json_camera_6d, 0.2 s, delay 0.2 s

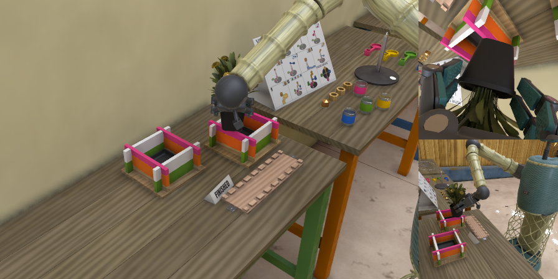R 73 -97 1352, 7 12 99, -100 -4 7, 88. Base. Camera 911, 0 -82 -57
{"arm": {"position": [0.073, -0.097, 1.352], "rotation": [-0.049, 0.992, -0.114, -0.997, -0.041, 0.072], "gripper": 0.088}, "base": [0.000, 0.000, 0.000]}

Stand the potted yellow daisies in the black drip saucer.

{"arm": {"position": [0.087, -0.124, 1.392], "rotation": [-0.244, 0.966, -0.080, -0.926, -0.208, 0.316], "gripper": 0.079}, "base": [0.000, 0.000, 0.000]}
